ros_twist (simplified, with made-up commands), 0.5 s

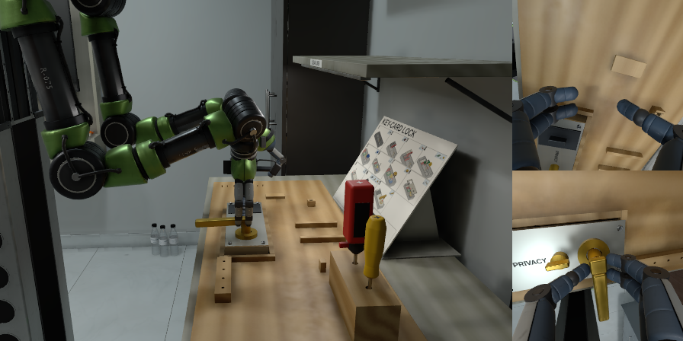R 459 -125 91, -2 -19 -98, 1 -98 19, 20, tips 0 -18 143, 12 19 146, -12 18 146. L 518 186 93, 0 0 -100, 99 16 0, 46, tips 0 32 129, 12 -31 131, -12 -31 131. Base. Camera 440 -1056 465, 5 96 -27, 100 -5 0

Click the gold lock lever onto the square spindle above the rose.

right_twist: {linear: {x: -0.001, y: 0.000, z: 0.043}, angular: {x: 0.00, y: 0.00, z: 0.00}}
right_gripper: {position: 0.023}
right_thumb: {thumb_x: 0.000, thumb_y: -0.002, thumb_z: 0.002}
right_index: {index_x: 0.000, index_y: 0.003, index_z: 0.000}
right_middle: {middle_x: 0.000, middle_y: 0.005, middle_z: 0.000}
left_twist: {linear: {x: -0.001, y: 0.000, z: 0.000}, angular: {x: 0.00, y: 0.00, z: 0.00}}
left_gripper: {position: 0.046}
left_thumb: {thumb_x: 0.000, thumb_y: 0.000, thumb_z: 0.000}
left_index: {index_x: 0.000, index_y: 0.000, index_z: 0.000}
left_middle: {middle_x: 0.000, middle_y: 0.000, middle_z: 0.000}
cmd_vel: {linear: {x: 0.000, y: 0.000}, angular: {z: 0.000}}
